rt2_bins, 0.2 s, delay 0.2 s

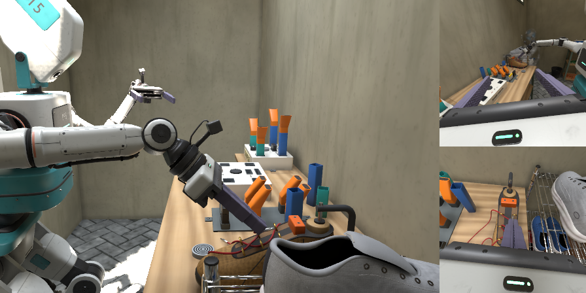R 628 -533 141, 72 -13 -68, -20 -98 -2, 1. L 439 274 323, 32 -94 -15, -94 -33 7, 128. Base. Camera 445 -1091 431, 18 96 -22, 98 -18 1

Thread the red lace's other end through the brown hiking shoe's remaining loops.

0 128 128 128 127 128 127 254 128 128 128 128 128 128 0 128 128 128
